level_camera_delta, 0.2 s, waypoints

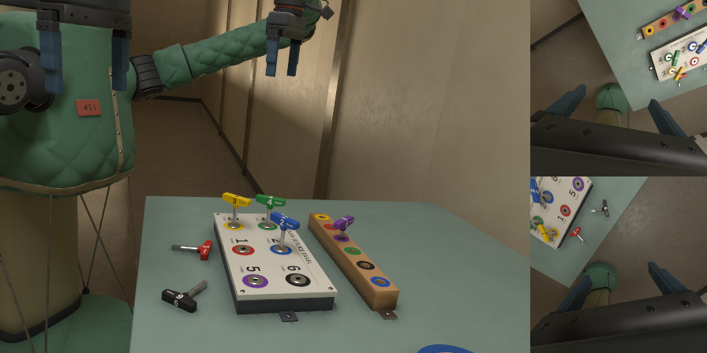R -230 66 577, 1 100 0, -42 0 -91, 99. L 43 38 988, 0 100 0, -43 0 -90, 110. Camera 361, 3 28 96, 99 -11 0

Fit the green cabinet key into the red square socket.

R525517519498498495491 L500500500500500500500
